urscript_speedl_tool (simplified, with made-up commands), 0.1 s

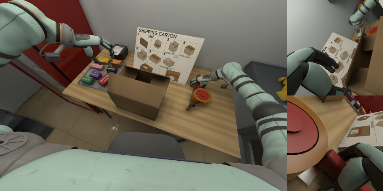R 379 560 411, 0 100 0, -94 0 34, 60, tips 13 3 104, 18 76 105, 3 75 105. L -154 252 324, 22 97 13, -84 26 -48, 44, tips 13 -11 105, 17 -68 105, 3 -67 105. Base. Camera 572, 0 86 51, 100 0 0

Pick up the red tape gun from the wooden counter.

right: speedl(in_tool([0.000, 0.000, 0.000, 0.00, 0.00, 0.00]), a=5)
right: rq_move(64)
right: set_thumb([0.000, 0.000, 0.000])
right: set_index([-0.009, -0.005, 0.000])
right: set_middle([0.000, 0.000, 0.000])
left: speedl(in_tool([0.000, 0.000, 0.000, 0.00, 0.00, 0.00]), a=5)
left: rq_move(116)
left: set_thumb([0.000, 0.000, 0.000])
left: set_index([0.000, 0.000, 0.000])
left: set_middle([0.000, 0.000, 0.000])
set_base([0.000, 0.000, 0.00])
